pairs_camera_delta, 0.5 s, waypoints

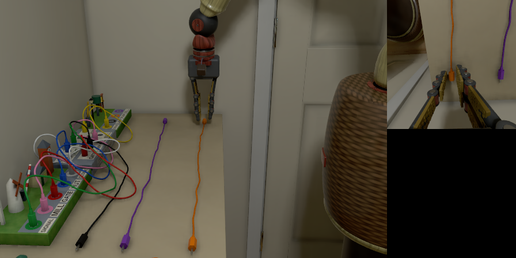R 34 -51 1206, 2 90 44, -100 -1 7, 21. Base. Camera 433, -1 -93 -36

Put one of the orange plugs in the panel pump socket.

position x=-1 y=+19 z=+6 rotation rx=+0.0 ry=+0.6 rz=+0.2 | base forward=+0 left=+0 turn_left=+0.0
